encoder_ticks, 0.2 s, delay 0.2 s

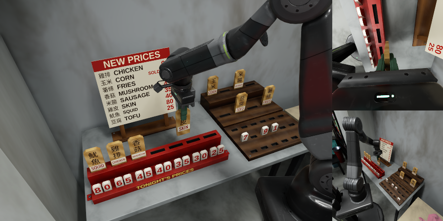R joints -60 33 87 0 60 -51, 352 381 161, 0 -1 -100, 93 36 -1, 11. Torso joints 490. Base. Camera -294 399 685, 79 5 -61, 3 -100 -5
1362,2420,3043,2048,2734,1471,11,490,0,0,2048

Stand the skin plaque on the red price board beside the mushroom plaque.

1253,2464,2974,2052,2756,1578,0,490,0,0,2048
